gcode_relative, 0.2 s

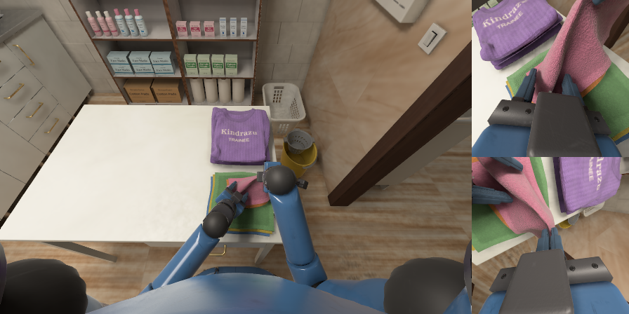R 458 -116 956, 53 -2 -84, 84 -4 54, 7. L 443 -14 866, 76 -33 -56, -58 -72 -37, 54. Base. Head 0 55. Camera 102 0 1582, 57 0 -82, 0 -100 0

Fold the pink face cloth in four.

T1 G91 G1 X0.0 Y0.0 Z0.0 A0.0 B0.0 C0.0 S6.2
T2 G91 G1 X0.0 Y0.0 Z0.0 A0.0 B0.0 C0.0 S42.8
